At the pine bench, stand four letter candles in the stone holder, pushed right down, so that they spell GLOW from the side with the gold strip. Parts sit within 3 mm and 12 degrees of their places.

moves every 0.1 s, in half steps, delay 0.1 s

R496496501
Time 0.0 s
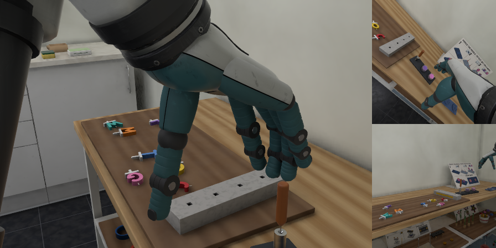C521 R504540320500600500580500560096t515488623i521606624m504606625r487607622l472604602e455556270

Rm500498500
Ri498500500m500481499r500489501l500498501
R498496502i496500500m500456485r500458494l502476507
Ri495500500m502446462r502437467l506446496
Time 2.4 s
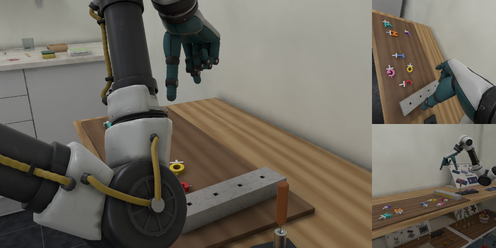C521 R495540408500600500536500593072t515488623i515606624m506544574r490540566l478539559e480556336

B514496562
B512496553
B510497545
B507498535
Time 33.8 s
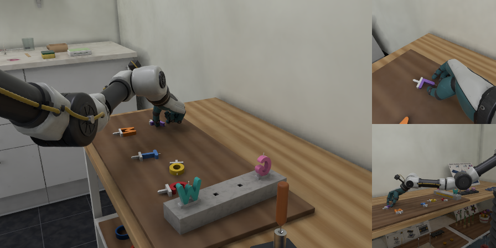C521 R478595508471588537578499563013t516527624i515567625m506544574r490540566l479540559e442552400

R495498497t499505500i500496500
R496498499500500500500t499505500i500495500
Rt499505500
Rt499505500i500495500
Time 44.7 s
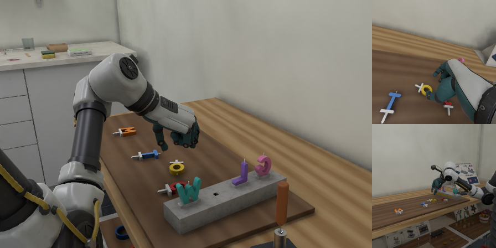C521 R491583434499593536600498505030t515516624i515577626m507543574r490540566l478539560e451582349

R494532501
R498516500500502500500
R498504498
R500500498500500500500
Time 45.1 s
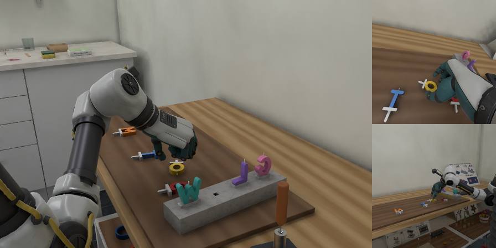C521 R490588434499593537600500505030t515516624i515577626m507543574r490540566l478539560e450583346

hold
hold
R498496498
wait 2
R499512496
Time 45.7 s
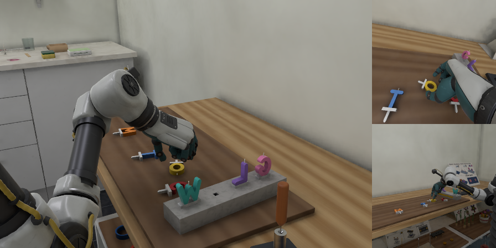C521 R490588434498593537600500505030t515516624i515577626m507543574r490540566l478539560e450583346

R499526494
R498530492500500498500
R497524495
R496516499
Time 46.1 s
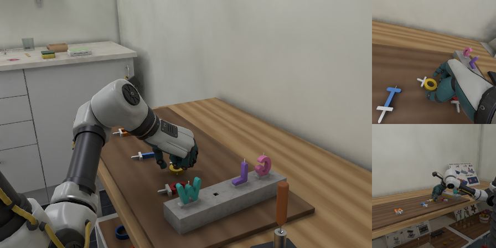C521 R491593433499593537600499505030t515516624i515577626m507543574r490540566l478539560e449584343

R496508501
R498502500
hold
hold
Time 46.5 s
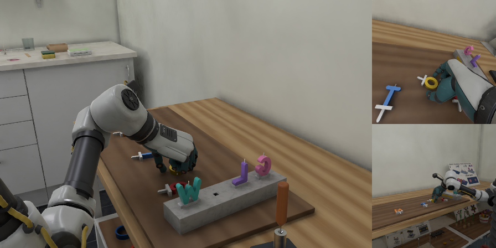C521 R490595433499593537600499505029t515516624i515577626m507543574r490540566l478539560e448584342

hold
Rt500499501
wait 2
R498502502t500505500i500494500
R499502504
Ri500494500
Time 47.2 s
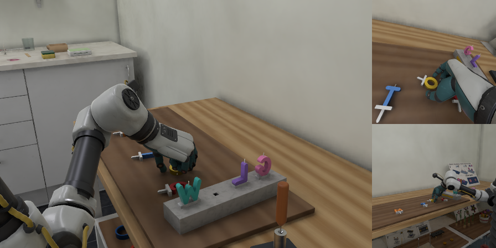C521 R490595433499593537600499505026t515517625i515573626m507543574r490540566l478539560e449584342

Rt500506500i500494500
Ri500494500
Rt500506500i500494500
Rt500507500i500494500
